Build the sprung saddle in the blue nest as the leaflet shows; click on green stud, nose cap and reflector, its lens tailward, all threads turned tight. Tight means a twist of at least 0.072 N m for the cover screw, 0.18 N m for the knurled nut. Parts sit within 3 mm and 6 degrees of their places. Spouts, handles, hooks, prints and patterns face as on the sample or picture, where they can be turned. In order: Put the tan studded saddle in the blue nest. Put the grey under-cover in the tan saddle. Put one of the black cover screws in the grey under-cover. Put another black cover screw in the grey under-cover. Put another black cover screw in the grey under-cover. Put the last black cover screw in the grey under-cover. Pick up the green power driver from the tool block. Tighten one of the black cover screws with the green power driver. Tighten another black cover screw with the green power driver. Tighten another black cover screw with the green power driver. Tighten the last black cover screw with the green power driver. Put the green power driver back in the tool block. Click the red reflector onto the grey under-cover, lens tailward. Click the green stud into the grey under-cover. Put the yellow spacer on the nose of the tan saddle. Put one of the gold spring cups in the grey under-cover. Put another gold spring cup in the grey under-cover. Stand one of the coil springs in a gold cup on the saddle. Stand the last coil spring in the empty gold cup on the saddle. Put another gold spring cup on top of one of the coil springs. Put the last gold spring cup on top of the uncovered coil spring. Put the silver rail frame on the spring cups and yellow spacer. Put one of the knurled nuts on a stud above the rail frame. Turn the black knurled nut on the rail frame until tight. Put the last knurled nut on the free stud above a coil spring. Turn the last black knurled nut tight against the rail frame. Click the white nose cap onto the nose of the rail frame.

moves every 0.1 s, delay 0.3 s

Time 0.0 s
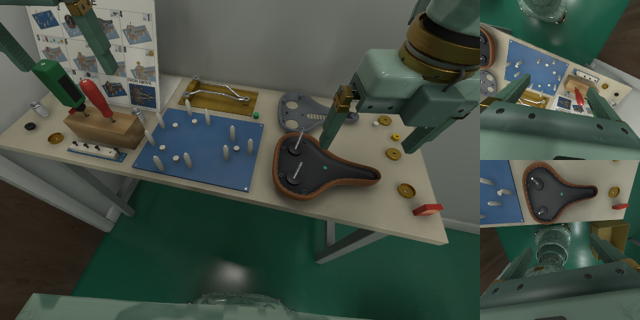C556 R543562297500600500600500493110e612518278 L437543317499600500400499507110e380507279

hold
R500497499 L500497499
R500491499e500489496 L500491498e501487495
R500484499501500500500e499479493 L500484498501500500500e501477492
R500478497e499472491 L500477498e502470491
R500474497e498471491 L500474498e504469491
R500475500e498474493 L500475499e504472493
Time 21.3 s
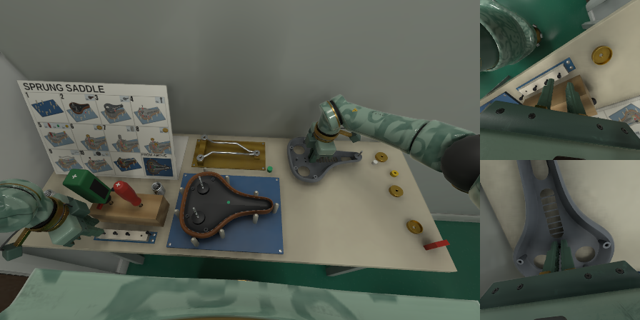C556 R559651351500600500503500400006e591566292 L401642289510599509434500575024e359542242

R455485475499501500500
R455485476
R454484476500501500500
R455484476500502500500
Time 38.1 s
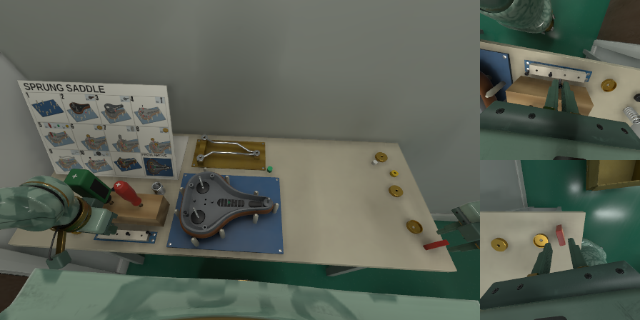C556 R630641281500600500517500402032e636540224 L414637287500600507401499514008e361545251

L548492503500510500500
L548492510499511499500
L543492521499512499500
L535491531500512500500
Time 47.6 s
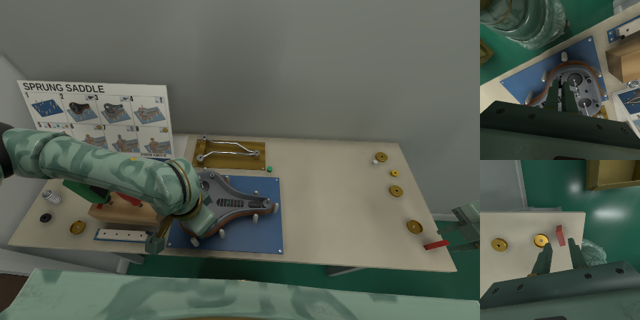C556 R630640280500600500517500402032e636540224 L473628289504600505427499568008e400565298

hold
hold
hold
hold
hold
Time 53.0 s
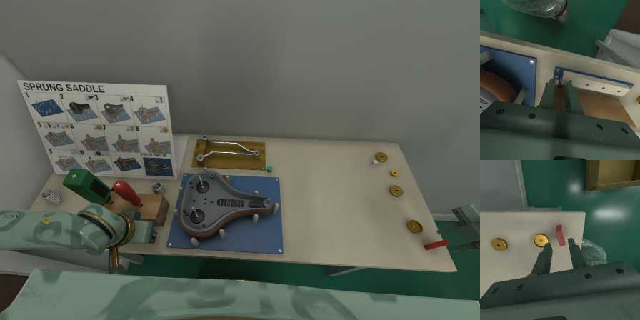C556 R630640280500600500517500402032e636540224 L432649289501597523400499507020e369562264

hold
L500498500
L500492500500500500497
L501483500
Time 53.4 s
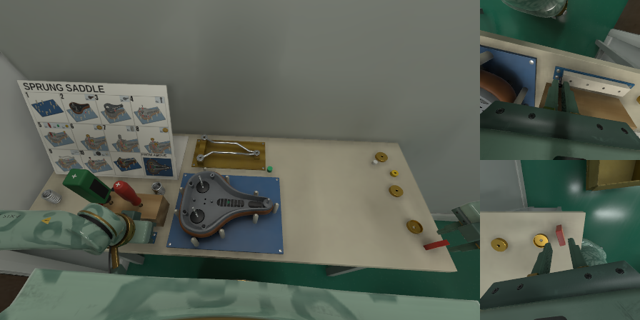C556 R630640280500600500517500402032e636540224 L432649289501597523400499507008e369562264

L506472500500499500500
L513464502500498500500
L527467506500495500500e513503526
L538475510499492500500
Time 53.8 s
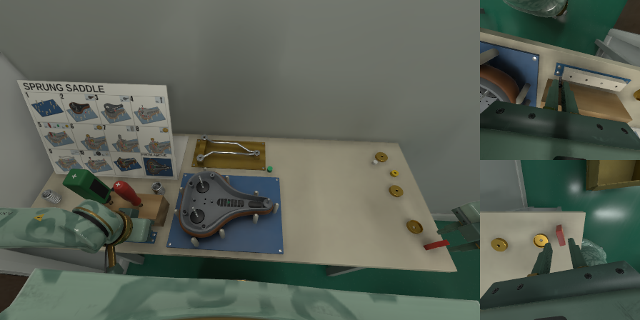C556 R630640280500600500517500402032e636540224 L432643289501597523400499507008e368560263

L543478517499491500500
L541480522500492500500
L536480527500491501500
L532479532500489500500
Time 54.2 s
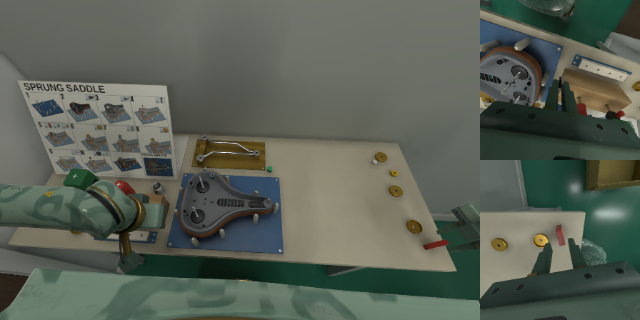C556 R630641281500600500518500402032e636540224 L445631292499597522400499498008e373561273

L529479536500489500500
L527480538500490500500
L526482540500489500500
L526488540500489499500
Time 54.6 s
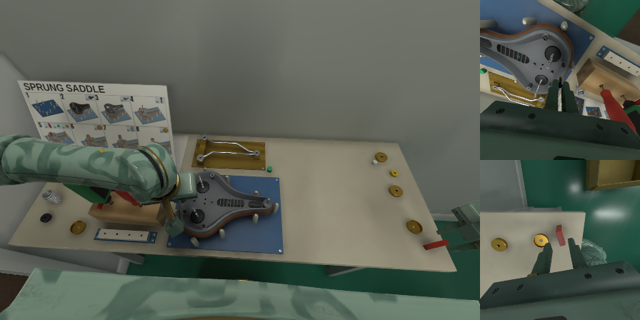C556 R630641280500600500517500402032e636540224 L461622305495597522401499483008e389563292

L522505535500492499500
L518520528501494500500
L510525516501497500500
L504523507
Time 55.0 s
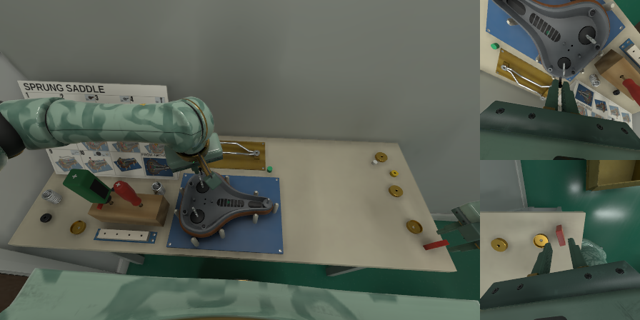C556 R630641280500600500517500402032e636540224 L472616323492597521405499468008e403558303

L500517501
L499511499
L499506499
L500504500
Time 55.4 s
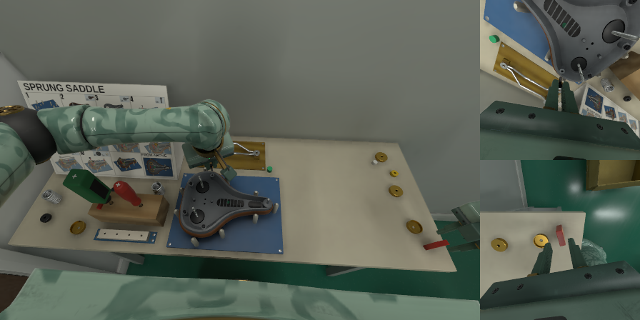C556 R630641280500600500518500402032e636540224 L476626329491597521407499464008e411564304

hold
hold
hold
L499500499
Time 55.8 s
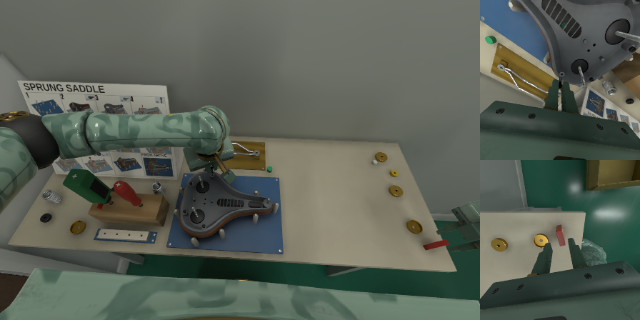C556 R630641280500600500517500402032e636540224 L476628329491597521407499464008e411566303

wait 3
L499503499
L498506499
L498508499
L499508500
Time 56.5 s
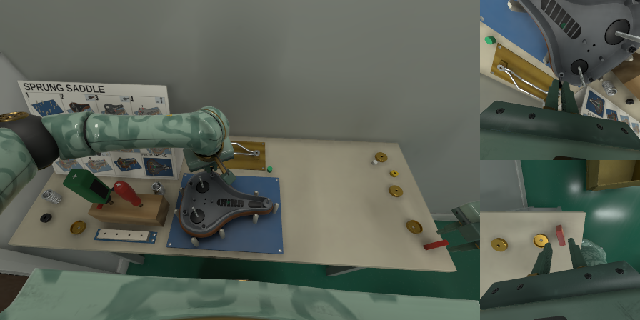C556 R630641280500600500517500402032e636540224 L476628329491597521407499464008e410566303

L499509500
L499509500
L500508500
L500507500
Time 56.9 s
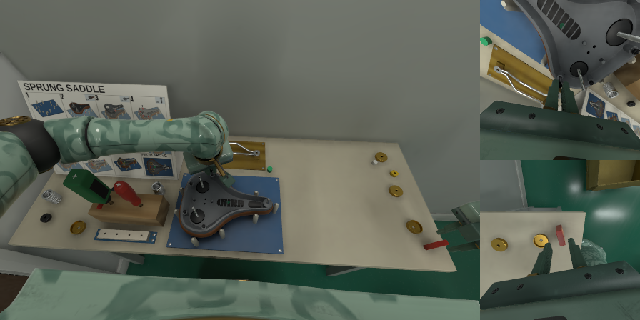C556 R630641280500600500517500402032e636540224 L475632328491597521407499464008e410568302

L500506500
L499506499
hold
L499501500500499500504
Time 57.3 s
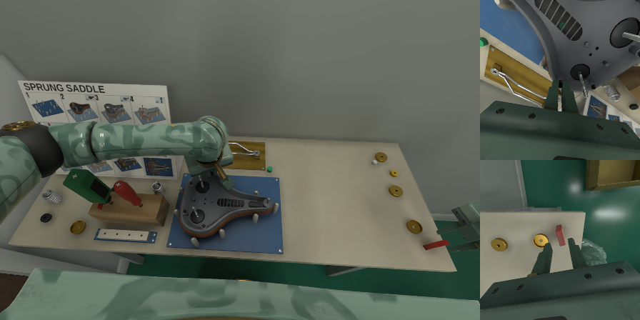C556 R630641281500600500517500402032e636540224 L475635329491597521407499464008e411570301

hold
L500499500500500500500
hold
hold
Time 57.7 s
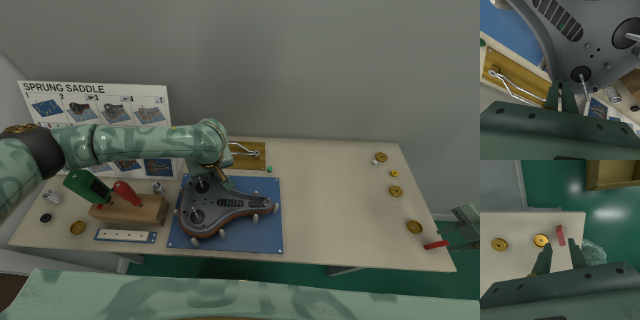C556 R630641280500600500518500402032e636540224 L475637328491597521407499464008e411571301

hold
L499499500500500500510
L499499500500500500508
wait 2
L500498499
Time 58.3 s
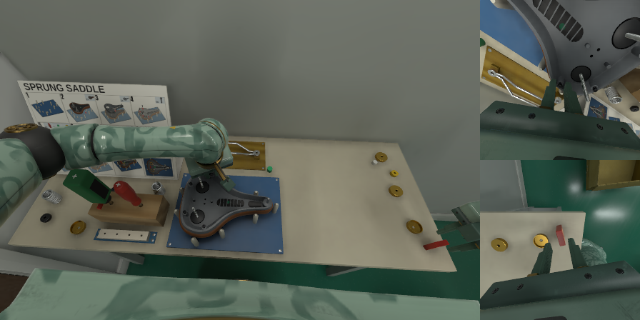C556 R630641280500600500517500402032e636540224 L475636329491597521407499464018e411571301

L500492499
L500483500500500500540
L499468499500500500540
L497457498500501500528
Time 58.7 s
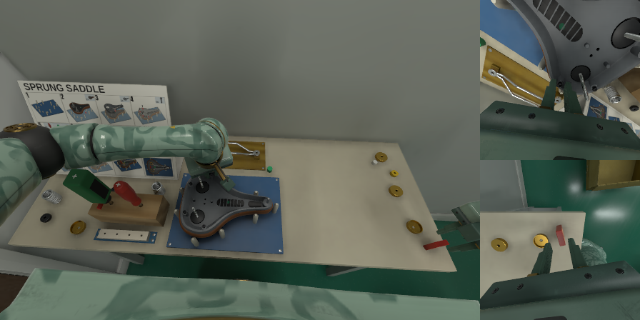C556 R630641280500600500517500402032e636540224 L475636328491597521407499464016e411570301

L489460496499503500500
L482468494499506501500
L481478494499511501500
L484486495498515501500
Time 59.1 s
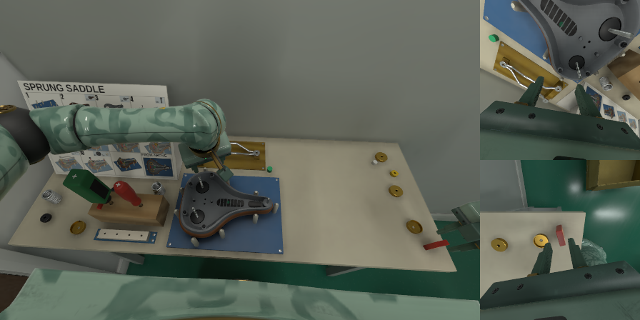C556 R630641280500600500517500402032e636540224 L474621328492597521406500465062e408563304

L486491495498517502500
L485491495498518502500
L483492494498518502500
L482492494498517501500
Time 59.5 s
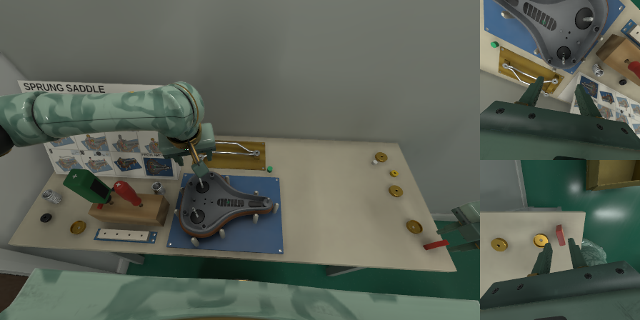C556 R630641280500600500518500402032e636540224 L467613326494598520402498482062e400557302

L481492493498517501500
L479492493498518502500
L479493493498518502500
L479493492498517502500
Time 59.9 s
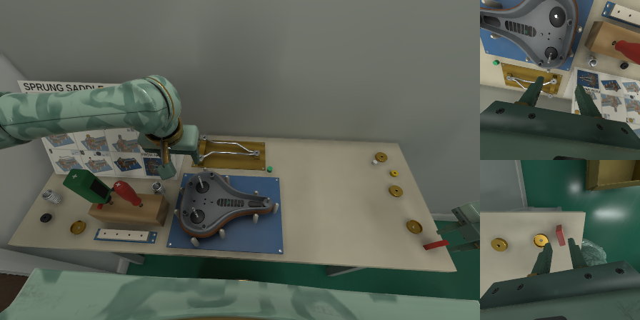C556 R630641280500600500517500402032e636540224 L459609323497598518401495509062e392555297

L479492493498517501500
L479492493498518501500
L478493493499518502500
L479493492498517502500
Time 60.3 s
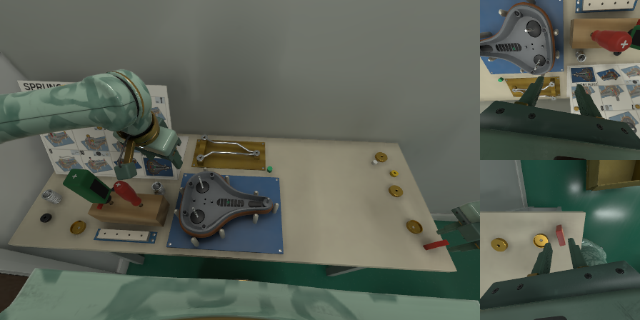C556 R630641280500600500517500402032e636540224 L450606320499599516407494535062e383552290

L479492493498517502500
L478492493498518502500
L478493493498518502500
L479493492498517501500
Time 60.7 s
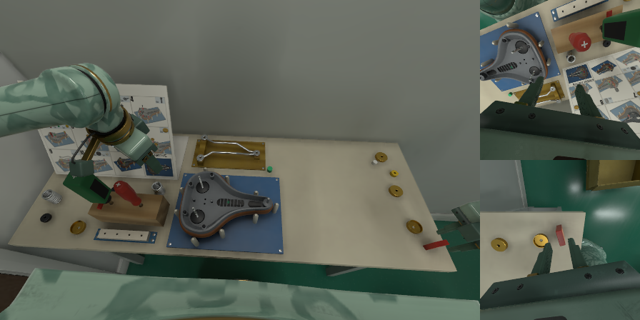C556 R630641280500600500517500402032e636540224 L441603317501599513419493559062e375550282

L479493492498517501500
L478492493498518502500
L478492493498518502500
L479493493498517502500
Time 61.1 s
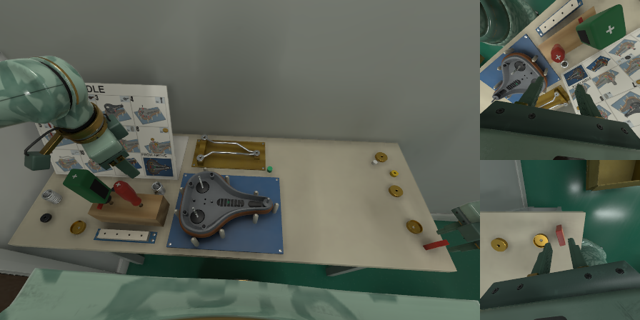C556 R630641280500600500517500402032e636540224 L432599314502600509438494578062e369546273

L479493492498517502500
L478492493499518502500
L478492493499518501500
L479493493498517501500
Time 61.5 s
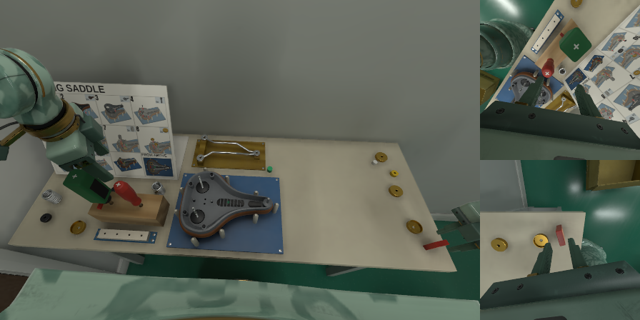C556 R630641280500600500517500402032e636540224 L422596311502600505461496592062e365543265

L479493493498517502500
L480494493498517502500
L485496495498514501500
L490500497499510501500
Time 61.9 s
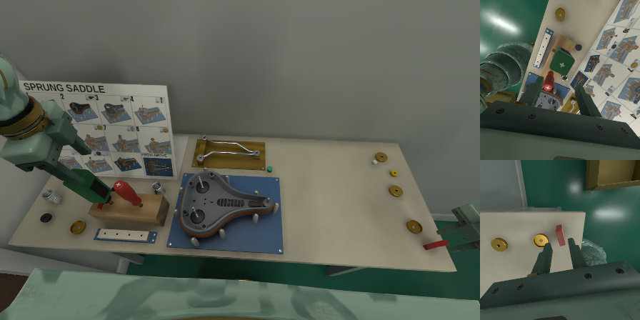C556 R630641281500600500517500402032e636540224 L413593308501600502487498599062e362539256

L493504498500506501500
L495506498
L497505499
L499504499
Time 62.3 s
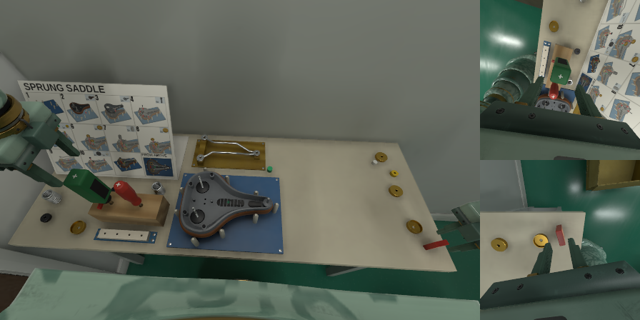C556 R630641280500600500517500402032e636540224 L407592306500600500505500600062e360537251

hold
L500501500
hold
hold
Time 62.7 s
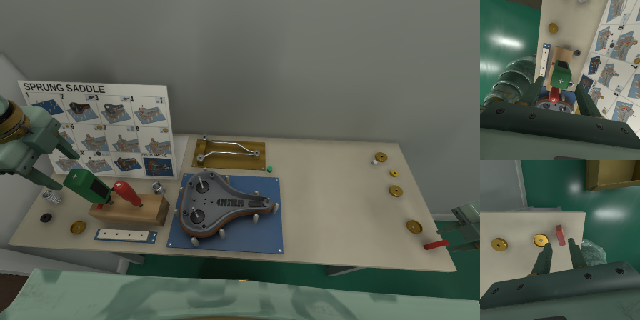C556 R630641280500600500517500402032e636540224 L406594305499600500506500600062e360537250

hold
L500506501500501500500
L500514501499503500500
L500521501
L500526501
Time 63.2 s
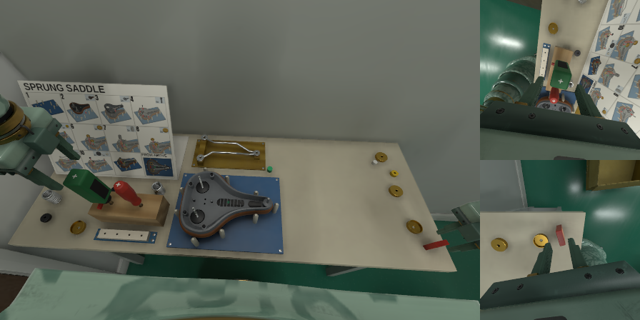C556 R630641281500600500517500402032e636540224 L406595305499600500506500600062e360537250

L500529500
L500528500
L500525500
L500520500
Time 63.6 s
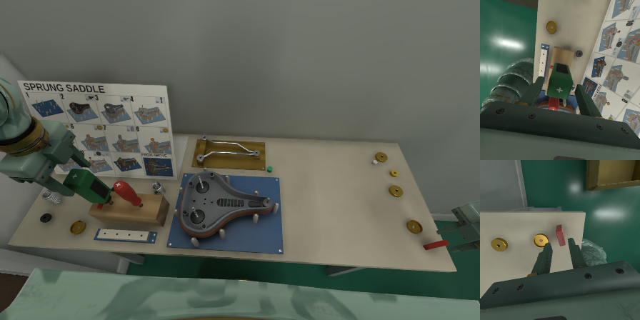C556 R630641280500600500517500402032e636540224 L406605306499600499509501600062e360539251

L500514499
L500509499
L500505500501500500500
L500502500
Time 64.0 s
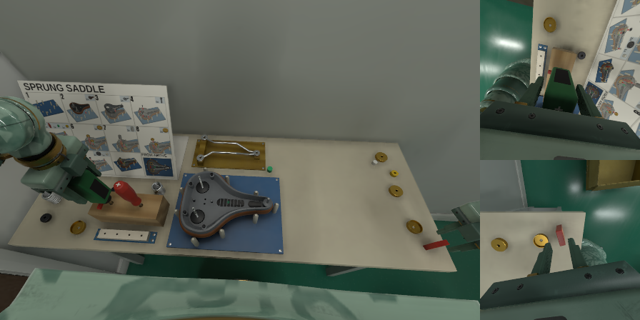C556 R630641280500600500517500402032e636540224 L406615306499600499509501600062e361541253

L500501500
hold
hold
L500499500500500500460
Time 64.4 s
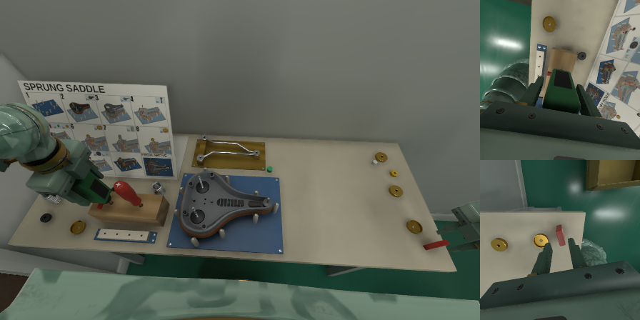C556 R630641280500600500517500402032e636540224 L406617306499600500509500600062e361542253

L500499500500500500460
L500500500500500500460
L500500499500500500490
L500499499500500500490
L500491499500500500490
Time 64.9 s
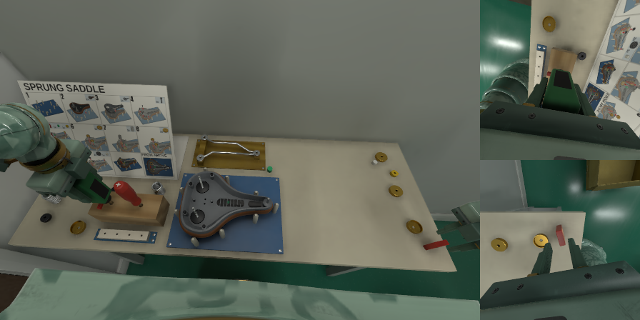C556 R630641280500600500517500402032e636540224 L406617306499600500509500600041e361542253

L500481499
L500465500
L500451500
L500445500
